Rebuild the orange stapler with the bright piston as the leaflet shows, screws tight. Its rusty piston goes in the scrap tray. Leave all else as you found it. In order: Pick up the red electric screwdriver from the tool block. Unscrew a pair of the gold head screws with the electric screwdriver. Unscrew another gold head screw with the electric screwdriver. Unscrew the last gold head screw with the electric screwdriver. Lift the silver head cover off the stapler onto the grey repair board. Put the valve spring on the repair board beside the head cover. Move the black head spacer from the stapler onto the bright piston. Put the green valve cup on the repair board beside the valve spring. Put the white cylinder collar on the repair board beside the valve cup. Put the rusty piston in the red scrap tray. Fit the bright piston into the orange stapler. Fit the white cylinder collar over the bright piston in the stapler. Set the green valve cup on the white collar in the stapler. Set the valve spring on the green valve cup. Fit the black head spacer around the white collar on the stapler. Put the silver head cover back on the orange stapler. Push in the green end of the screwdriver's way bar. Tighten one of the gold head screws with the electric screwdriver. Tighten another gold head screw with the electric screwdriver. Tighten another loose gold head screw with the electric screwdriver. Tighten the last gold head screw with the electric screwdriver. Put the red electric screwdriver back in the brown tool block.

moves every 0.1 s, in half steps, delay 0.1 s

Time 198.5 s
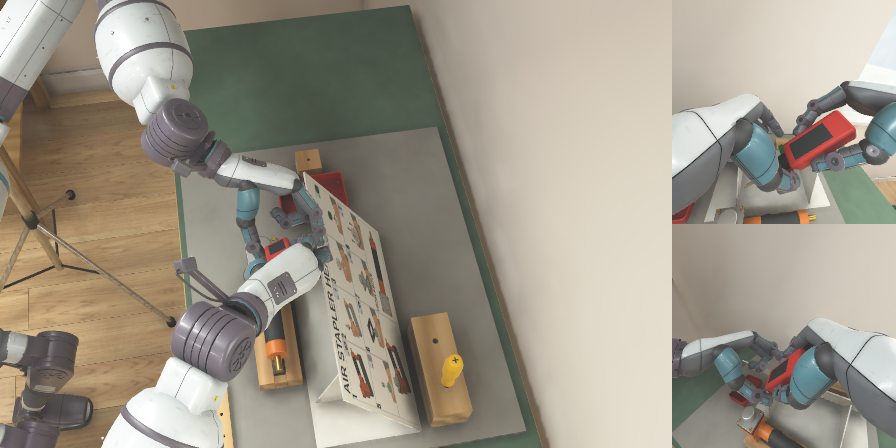C560 R490775393490577564592483535036t520528653i529583654m505585653e417790259 L491784404530570435405512470049t522490653i522396655m509446593e398750533

Lt500497500
R502494499 L500498503
R512476499496502501500 L494494505t500496501
R524456499490504500500 L487488510
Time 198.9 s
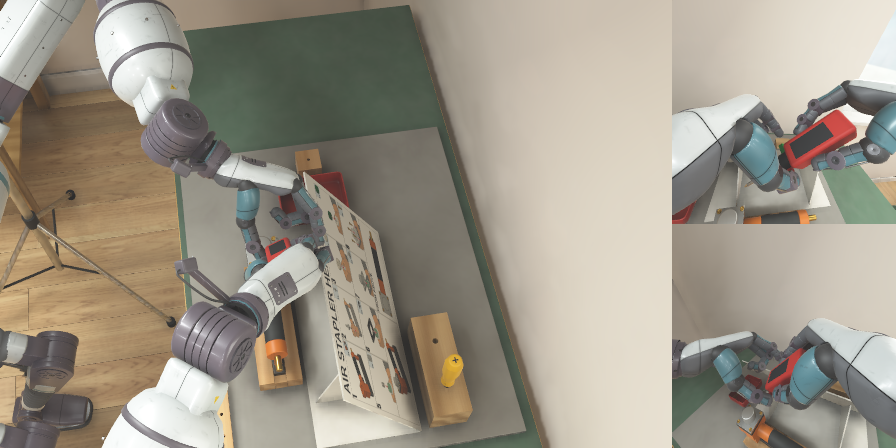C560 R491774393490577563592483535036t520528653i529583654m505585653e418789260 L491784405530570435405512470047t522488653i522396655m509446593e397750533

R536430501484506499500 L483472523t500499500
R548418501479508499500e527418555 L481462537t500501500e466508528
R564418502473510498500e528408569 L483466550503504498500e461520537
R578436501470512497500e529414578 L488482560508510497500t500502500e459530541
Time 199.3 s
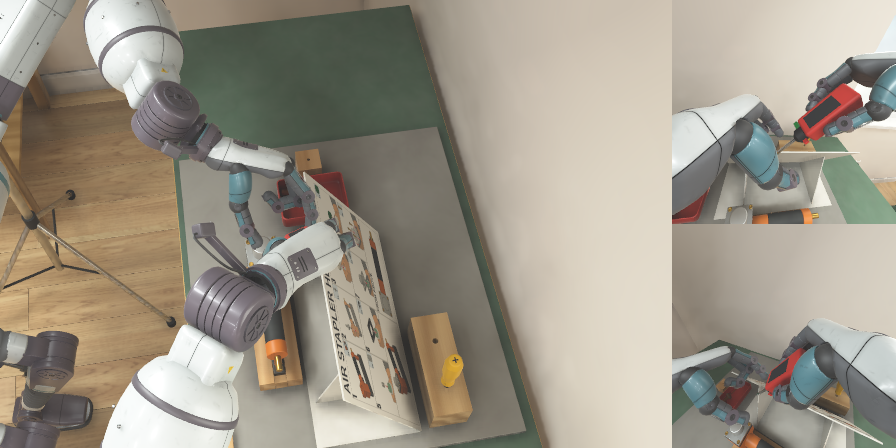C560 R499761392493584554594487533036t520528653i529583654m505585653e422778268 L488778410530570435405513470046t522487654i522396655m509446593e393750537

R590480500469514499500e527436575 L494500572510516497500
R596524497470514497500e526458568 L497512585512522496500
R590556497473512498500 L497518592515526494500
R582566498475510497500 L497520598517526492500
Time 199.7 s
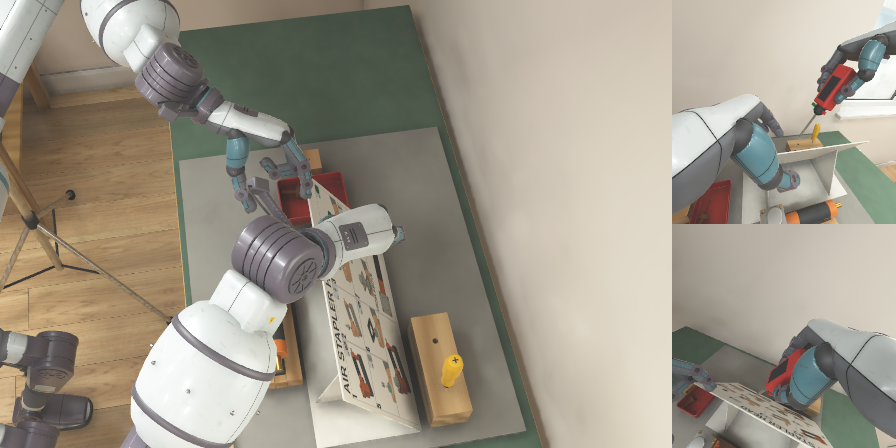C560 R518760391497593535596493527036t520528653i529583654m505585653e428765284 L486779427524575438403518484047t522488654i522396655m509446593e382759547

R578574496475510497500 L495520599518526494500
R578576496478510497500 L494522598516528495500
R579576498478510497500e524506552 L496532594518528494500
R579576498476510498500e526506561 L498544590518530494500
